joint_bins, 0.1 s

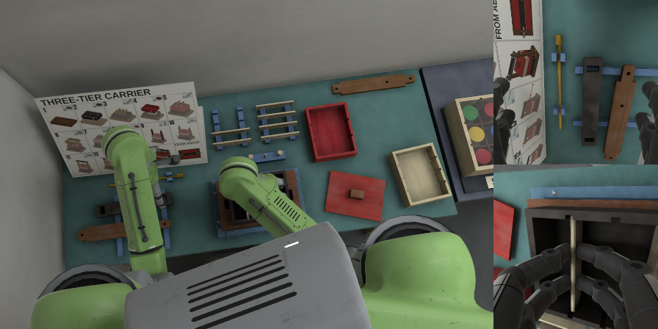R joints -40 -44 71 70 38 -139 -2, 310 -86 98, 0 -32 -95, -3 95 -32, 2, tips 18 -10 148, 18 8 147, -18 7 146, -18 -11 147. L joints 2 -32 57 87 60 -147 58, 391 210 145, 0 0 -100, -100 0 0, 126, tips 18 74 147, 18 -74 147, -18 -74 147, -18 74 147. Torso joints 806. Base. Camera 94 4 1235, 26 -3 -96, -15 -99 -1

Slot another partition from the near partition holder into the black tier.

132 125 129 133 131 129 124 10 128 126 128 128 129 128 128 129 127 128 126 128 128 128 128 128 128 128 128 255 128 128 128 128 128 128 128 128 128 128 128 128 128 128 128 128
